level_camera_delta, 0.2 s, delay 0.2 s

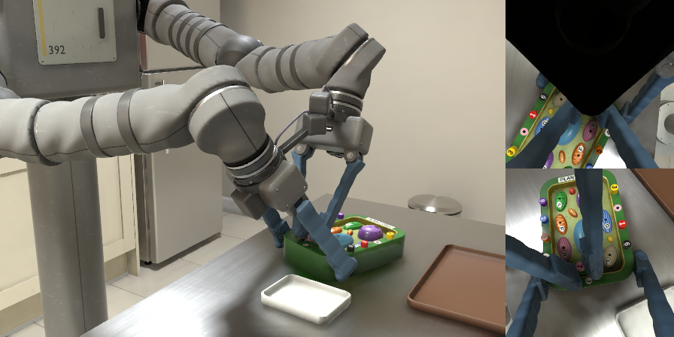R 81 290 664, 47 82 34, 58 0 -81, 111. L 80 265 672, -24 91 -35, -83 0 56, 8. Camera 315, 0 26 97, 100 0 0

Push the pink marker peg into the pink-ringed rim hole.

R500502500499500500492 L503475499500498500497
